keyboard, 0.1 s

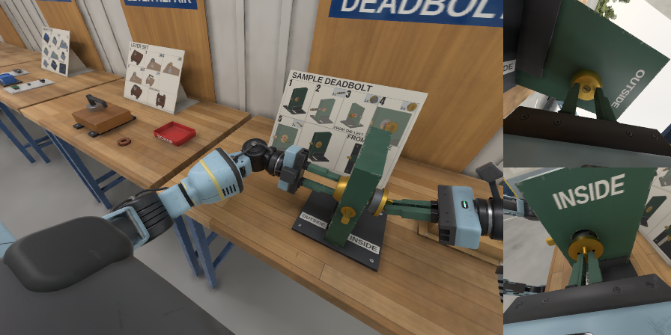R 296 351 280, -77 40 49, 53 0 85, 6. L 187 350 346, 85 0 -53, 12 -97 19, 28. Base. Camera 491, 0 65 76, 100 0 0

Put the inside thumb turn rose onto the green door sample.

R> a1 w1 x5
